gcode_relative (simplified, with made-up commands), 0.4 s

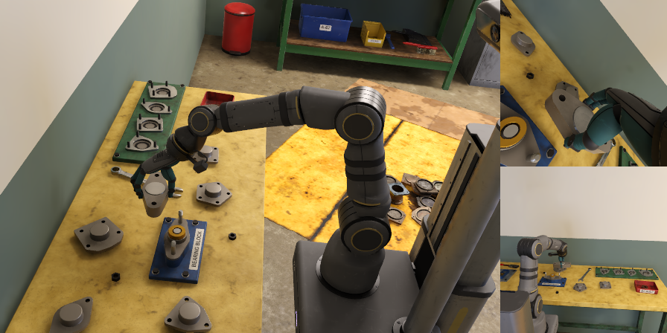R 520 -57 114, 0 0 -100, 99 11 0, 51, tips 12 7 105, 20 70 105, 6 70 105. Base. Camera 350 812 836, -3 -81 -58, -99 -4 11

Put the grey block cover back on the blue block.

G91 G1 X-38.9 Y37.0 Z-11.2 A-0.1 B-0.2 C-4.0 S35.6
